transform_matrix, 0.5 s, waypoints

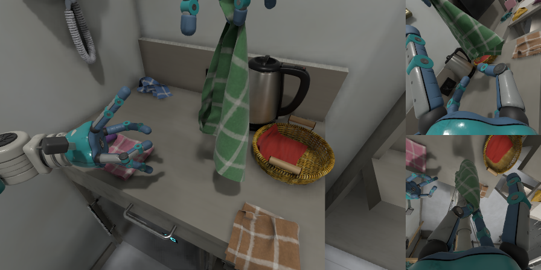R 435 39 493, -2 -14 -99, -56 -82 13, 0, tips 0 -4 124, 76 0 122, 0 4 127, -75 0 122. L 396 182 293, 44 -90 -1, -90 -44 1, 24, tips 0 19 123, 96 0 109, 0 -19 123, -93 0 112. Base. Head 13 41. Camera 158 18 534, 73 16 -66, 22 -98 0
right matrix: 0.829 -0.559 -0.024 0.435 -0.556 -0.820 -0.135 0.039 0.056 0.125 -0.991 0.493; gripper: 0.000; thumb: 0.000 -0.004 0.124; index: 0.076 0.000 0.122; middle: 0.000 0.004 0.127; ring: -0.075 0.000 0.122
left matrix: 0.009 -0.896 0.445 0.396 -0.002 -0.445 -0.896 0.182 1.000 0.007 -0.006 0.293; gripper: 0.024; thumb: 0.000 0.019 0.123; index: 0.096 0.000 0.109; middle: 0.000 -0.019 0.123; ring: -0.093 0.000 0.112
base: 0.000 0.000 0.000
head: 0.218 0.721

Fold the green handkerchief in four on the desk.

right thumb: 0.000 0.017 0.111; index: 0.075 0.000 0.122; middle: 0.000 -0.030 0.104
left ring: -0.096 0.000 0.109
head: 0.221 0.722
